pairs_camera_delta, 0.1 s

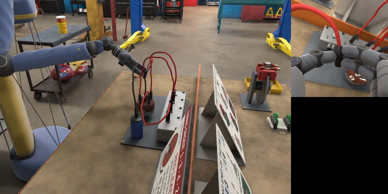R 1 -131 1262, 80 60 -2, -14 16 -98, 9, tips 0 -18 159, 15 14 159, -15 14 161. Base. Camera 686, -1 -88 -48

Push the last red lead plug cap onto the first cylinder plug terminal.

position x=+28 y=+5 z=-7 rotation rx=+9.1 ry=+5.2 rz=-7.6 grip=-9 thumb thumb_x=+0 thumb_y=+15 thumb_z=-10 index index_x=+0 index_y=-10 index_z=-6 middle middle_x=+0 middle_y=-15 middle_z=-9 | base forward=+0 left=+0 turn_left=+0.0
